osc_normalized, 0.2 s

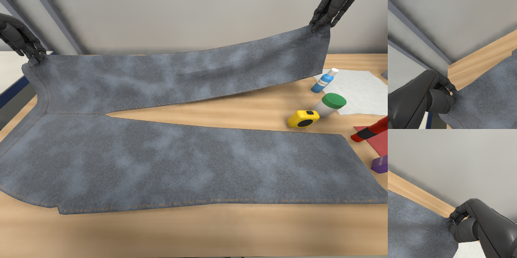R 716 -379 189, 9 -1 -100, 99 -14 9, 0, tips 19 48 121, 22 61 126, 5 54 124, -13 51 122, -27 53 109. L 656 495 135, 8 3 -100, -96 -27 -9, 0, tips 17 -46 122, 21 -60 126, 2 -52 124, -13 -50 121, -27 -52 109. Base. Head 0 38. Camera 232 1 347, 56 0 -83, 0 -100 0

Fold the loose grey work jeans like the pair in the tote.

[-0.014, 0.018, 0.108, 0.000, -0.016, 0.000, 1.00, 0.000, 0.000, 0.000, 0.000, 0.000, 0.000, 0.000, 0.000, 0.000, 0.000, 0.000, 0.000, 0.000, 0.000, 0.000, -0.018, 0.002, 0.029, 0.013, -0.023, -0.025, 1.00, 0.000, 0.000, 0.000, 0.000, 0.000, 0.000, 0.000, 0.000, 0.000, 0.000, 0.000, 0.000, 0.000, 0.000, 0.000, 0.000, 0.000, 0.000, 0.000, 0.000]
